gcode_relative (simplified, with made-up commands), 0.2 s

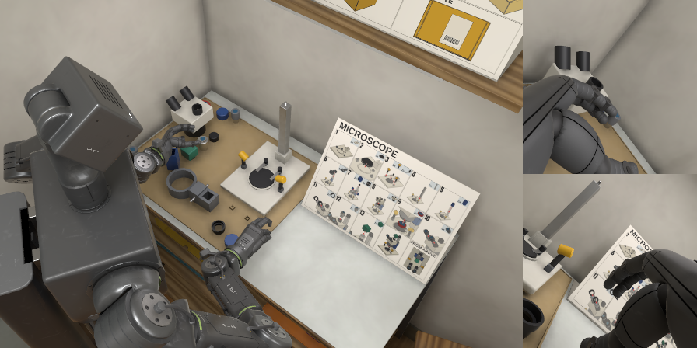R 397 142 88, 58 32 -75, 62 42 66, 55, tips 13 6 104, 20 73 105, 5 73 106, -8 34 55, -18 32 50. L 308 483 173, 98 -1 -20, 1 -100 9, 50, tips 13 -8 104, 20 -70 105, 6 -71 105, -8 -34 56, -18 -33 50. Base. Camera 149 -554 1278, 21 59 -78, 94 -34 0

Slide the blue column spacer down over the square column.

T1 G91 G1 X-0.3 Y0.3 Z-0.1 A0.0 B0.0 C0.0 S54.6
T2 G91 G1 X-33.5 Y1.1 Z-11.1 A2.4 B7.4 C-9.0 S50.0
